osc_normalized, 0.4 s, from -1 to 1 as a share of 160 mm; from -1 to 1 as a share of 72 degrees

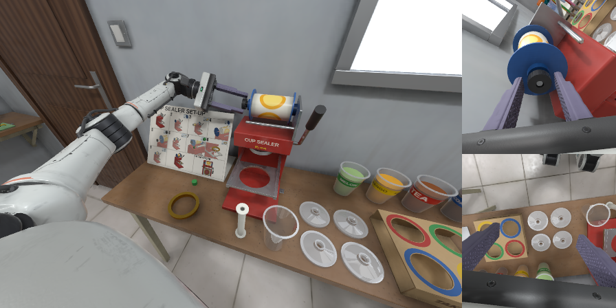R 405 -174 436, 0 0 -100, 0 100 0, 128. L 634 334 327, 41 -88 -22, -65 -12 -75, 51. Base. Head 34 37. Camera 142 49 521, 66 45 -60, 56 -83 0

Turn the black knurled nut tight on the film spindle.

[0.000, 0.000, 0.000, 0.000, 0.000, 0.000, -1.00, 0.002, -0.003, 0.000, -0.267, 0.565, 0.142, 0.21, 0.000, 0.000, 0.000, 0.000, 0.000]
